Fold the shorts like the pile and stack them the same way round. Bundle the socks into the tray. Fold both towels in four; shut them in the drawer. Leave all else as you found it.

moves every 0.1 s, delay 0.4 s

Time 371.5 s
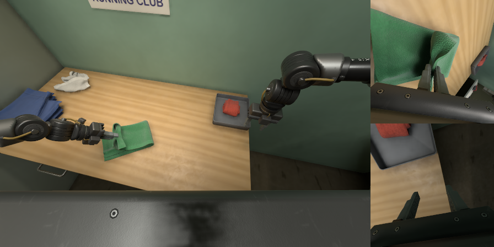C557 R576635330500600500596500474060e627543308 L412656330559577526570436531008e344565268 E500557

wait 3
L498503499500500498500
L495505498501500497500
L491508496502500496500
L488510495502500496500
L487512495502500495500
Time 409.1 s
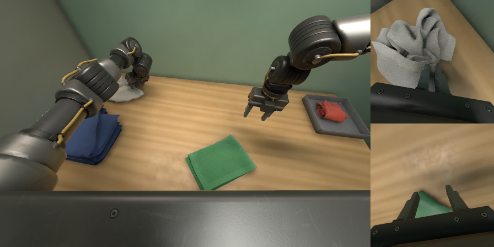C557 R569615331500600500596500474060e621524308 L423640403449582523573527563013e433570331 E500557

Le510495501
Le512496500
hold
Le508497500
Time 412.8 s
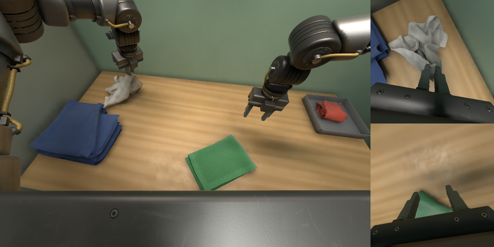C557 R569615331500600500596500474060e621524308 L434602389471592527575504566011e418517325 E500557

L519464491499500498500e515472486
L519464492e518473485
L519463492e519476486
L520464491e521477484
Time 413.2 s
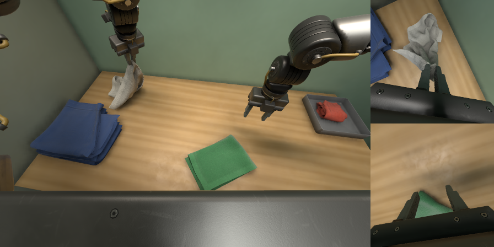C557 R569615331500600500596500474060e621524308 L442587386476594526575501566011e422506321 E500557

L520465490500500500500e523476483
L520465490e523479483
L520466490e523481483
L516472492e522484484
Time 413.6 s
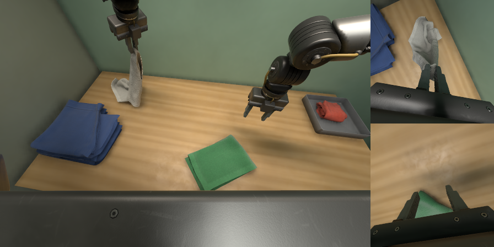C557 R569615331500600500596500474060e621524308 L449572383478594526575500566011e430496315 E500557

L512480495e517488488
L506490497e509494494
Le503498498
L499501500
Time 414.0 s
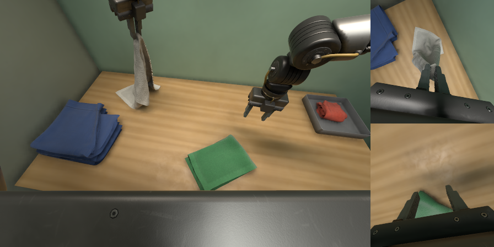C557 R569615331500600500596500474060e621524308 L457557379478594526575499566011e439487308 E500557

hold
hold
R500500500 L501500499
R500497500e500496500 L500497499e500496500
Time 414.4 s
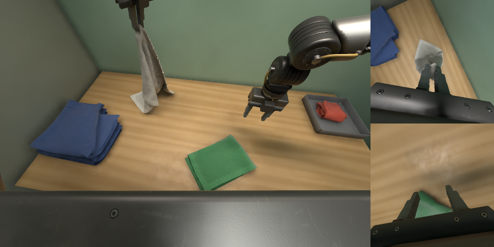C557 R569615331500600500596500474060e621524308 L460553378478594526575500566011e441486306 E500557

R500491500e500491500 L500491500e500490500
R500485499e500485500 L499485500e500484500
R500481499e500480500 L500481499e500480500
R500476499e500476499 L500476499e501477499
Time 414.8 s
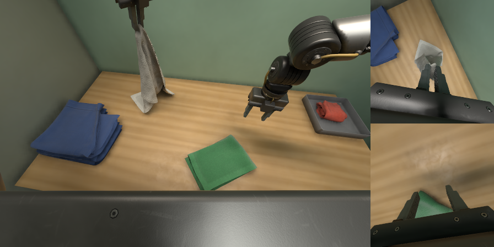C557 R569615331500600500596500474060e621524308 L460553378478594526575500566011e442486306 E500557

R500472500e500473498 L500471500e502475498
R500473500e500474499 L500472500e502476498
R500475500e500476500 L500476500e501476499
R500479500e500478500 L500479499e500477500
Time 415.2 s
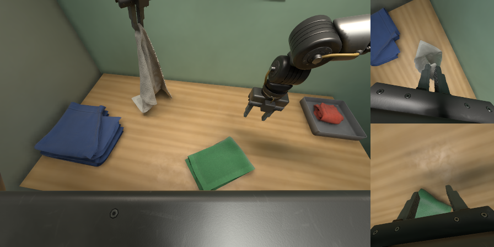C557 R569615330500600500596500474060e621523308 L460553378478594526575500566011e442485306 E500557

R500479500e500477500 L499478500e499477500
R500478500e499477500 L499478500e499477500
R499477500e500476500 L500477500e500477500
R499477500e500477500 L500477499e500477500
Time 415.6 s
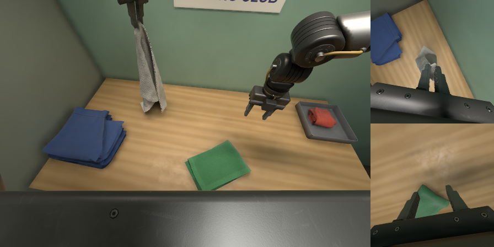C557 R569613331500600500596500474060e621522308 L460551378478594526575500566011e442484306 E500557

R500478500e500477500 L500477499e500477500
R500478500e500477500 L500478500e500477500
R500479500e500478500 L500479500e500477500
R500478500e500477500 L500479500e500477500
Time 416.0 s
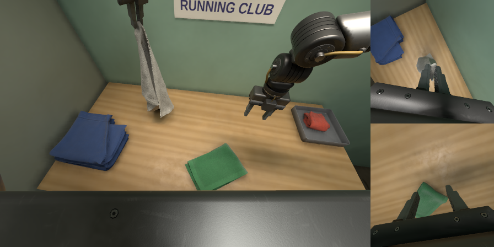C557 R569613331500600500596500474060e621522308 L460551378478594526575499566011e442484306 E500557

R500478499e500477500 L500478499e500477500
R500477499e500477500 L500477499e500477500
R500479500e500478500 L500478500e500477500
R500480500e500478501 L500480500e499478500
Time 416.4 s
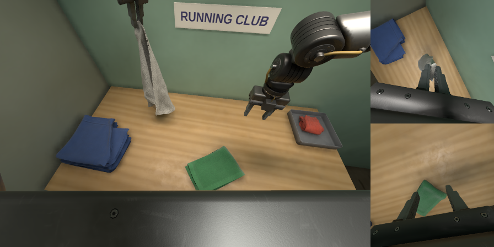C557 R569614331500600500596500474060e621522308 L460551378478594526575500566011e442484306 E500557

R500482500e499479501 L500483500e498478501
R500486500e499483502 L500486500e497481502
R499493500e500490501 L499492500e498489501
R499498499
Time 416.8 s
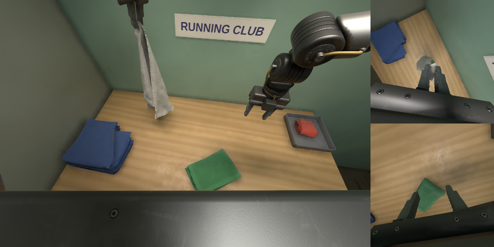C557 R569614331500600500596500474060e621522308 L460551378478594526575499566011e442484306 E500557

hold
hold
hold
hold
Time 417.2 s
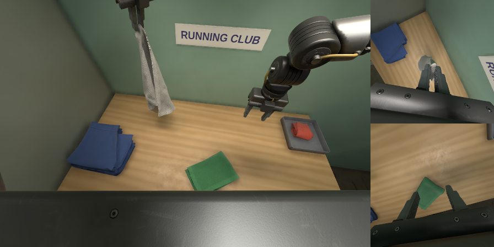C557 R569616331500600500596500474060e621525308 L459553378478594526575500566011e441486307 E500557

L500500499 E500488
E500463
E500434
E500416
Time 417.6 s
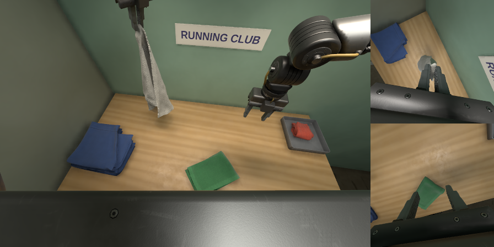C557 R569615330500600500596500474060e621524308 L459553378478594526575500566011e441486306 E500557

E500420
E500445
hold
hold
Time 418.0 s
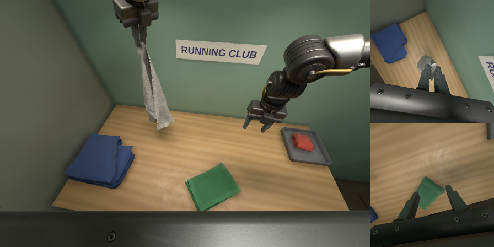C548 R569618329500600500596500474060e621527306 L460556376478594526575500566011e442489304 E500548

hold
hold
hold
hold
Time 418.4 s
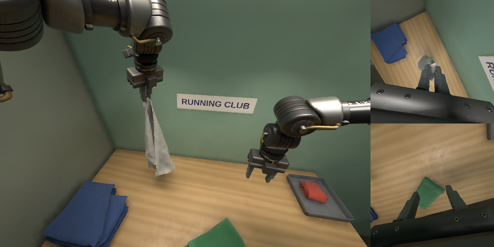C535 R569623327500600500596500474060e621532304 L459560374478594526575500566011e441493302 E500535

hold
hold
hold
hold
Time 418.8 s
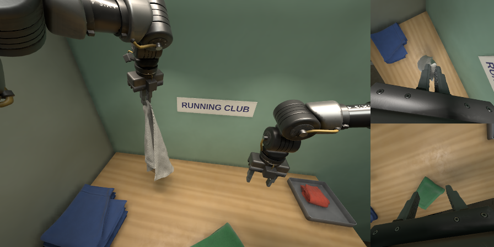C534 R569623327500600500596500474060e621532304 L459561374478594526575500566011e441494302 E500534

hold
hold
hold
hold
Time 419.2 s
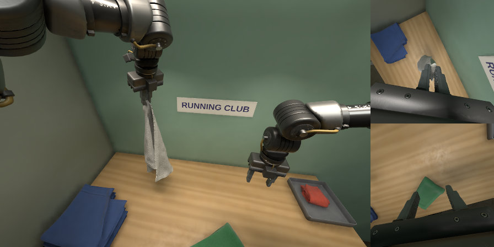C534 R569623327500600500596500474060e621532304 L459561374478594526575500566011e441494302 E500534

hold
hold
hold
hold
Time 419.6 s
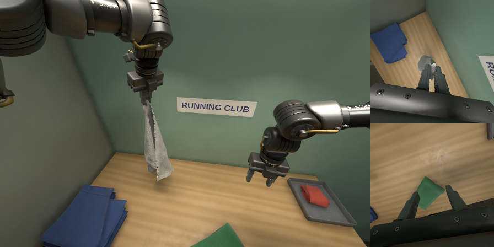C534 R569623327500600500596500474060e621532304 L459561374478594526575500566011e441494302 E500534

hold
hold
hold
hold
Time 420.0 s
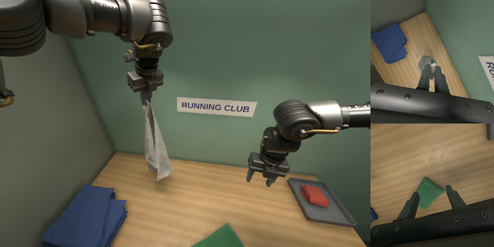C534 R569623327500600500596500474060e621532304 L459561374478594526575500566011e441494302 E500534

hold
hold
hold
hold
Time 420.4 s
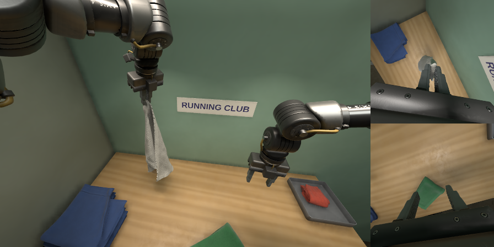C534 R569623327500600500596500474060e621532304 L459561374478594526575500566011e441494302 E500534

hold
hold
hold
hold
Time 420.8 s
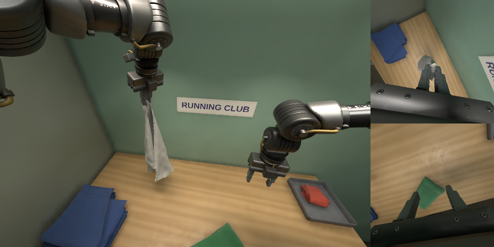C534 R569623327500600500596500474060e621532304 L459561374478594526575500566011e441494302 E500534

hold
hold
R498502500500502503500 L501500499500498499500
R494504500499505506500 L502499498500496498500
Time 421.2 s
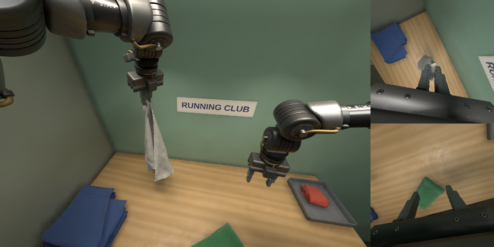C534 R569623327500600500596500474060e621532304 L459561374478594526575500566011e441494302 E500534

R491507500498509509500 L504498497501494497500
R488508500498511511500 L505497497501493497500
R487509500498512513500 L505496497501491496500
R487509500498512513500 L506496497501491496500e502497497
R487508500498512513500 L505496496501491496500e502495495
R486508500498512514497 L505497496501491496500e502495495
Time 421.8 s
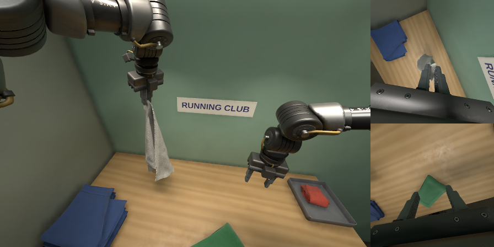C534 R566624327491600499594508466060e625536302 L461560373479594525571497571011e441493302 E500534

R486509499498512514500 L505497496502491496500e500498497
R486509500498512513500 L505496497502492496500e499499498
R486508500498512513500 L505496497501492496500e500498498
R486508500498512513500 L505496497501491496500e501497497
